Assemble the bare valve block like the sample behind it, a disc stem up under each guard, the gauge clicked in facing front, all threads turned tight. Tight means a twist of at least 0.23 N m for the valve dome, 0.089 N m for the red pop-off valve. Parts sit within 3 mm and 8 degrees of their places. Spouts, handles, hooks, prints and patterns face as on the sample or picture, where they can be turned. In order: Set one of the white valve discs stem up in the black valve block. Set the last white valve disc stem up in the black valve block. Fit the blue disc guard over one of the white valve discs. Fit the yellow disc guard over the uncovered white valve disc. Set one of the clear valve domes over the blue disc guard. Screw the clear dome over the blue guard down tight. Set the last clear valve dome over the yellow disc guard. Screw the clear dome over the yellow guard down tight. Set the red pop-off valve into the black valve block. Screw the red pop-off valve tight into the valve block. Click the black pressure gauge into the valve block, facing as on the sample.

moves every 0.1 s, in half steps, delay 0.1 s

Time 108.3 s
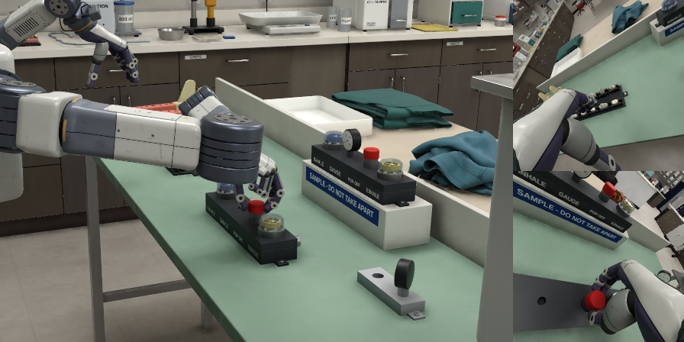C517 R499630617500600501600500497036t512521624i524572625m506573625r490542556l478542552e488579535 L414586703500600500423500436095t515512623i521394624m504394625r487393622l472396602e327575718

R513454486500508500500t503497500r500498506l500499503
R532446466500512500500r500500502l501498505
R550450445500516500500r500500502
R566464428500516500500r500500502
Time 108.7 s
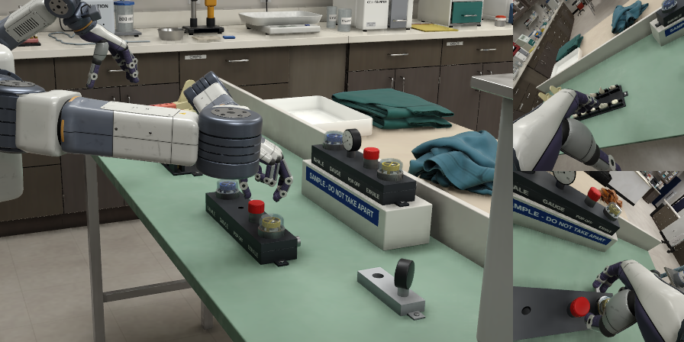C517 R505621611500600501599500489042t515518624i524575625m506576625r490541562l479539557e487575530 L414586703500600500423500436095t515512623i521394624m504394625r487393622l472396602e327575718

R571480419500516500500l500500502
R575492417497514501500r500500502
R575498417498514499500r500500502
R575502417500514500500r500500502
